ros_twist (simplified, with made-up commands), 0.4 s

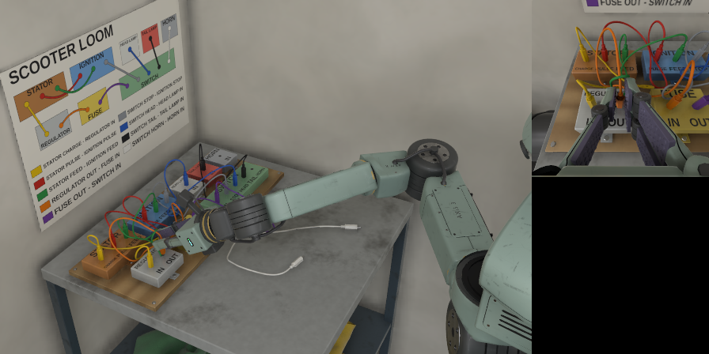R 860 82 77, 82 15 -56, 18 -98 0, 11. Base. Camera 67 708 892, 53 -64 -56, -77 -64 -1

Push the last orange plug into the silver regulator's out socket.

twist: {linear: {x: 0.004, y: -0.001, z: -0.028}, angular: {x: 0.00, y: 0.00, z: 0.00}}
gripper: {position: 0.000}
cmd_vel: {linear: {x: 0.000, y: 0.000}, angular: {z: 0.000}}
